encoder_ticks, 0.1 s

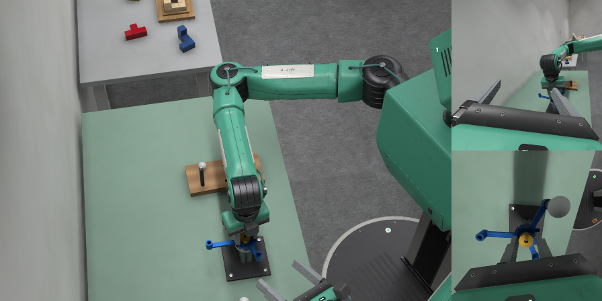R joints 83 37 -82 107 -94 95 166, 553 -140 903, 0 0 -100, -99 12 0, 37. L joints 43 8 0 108 84 -85 127, 604 94 1138, 24 -97 -7, -88 -18 -43, 110. Torso joints 559. Camera 1011 638 2488, -28 -53 -80, -87 50 -3
2996,2473,1111,3266,974,3129,3940,37,2534,2141,2052,3280,3003,1083,3488,110,559

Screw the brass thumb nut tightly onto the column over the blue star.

2997,2474,1109,3267,975,3128,3769,43,2534,2141,2052,3280,3003,1083,3487,110,559
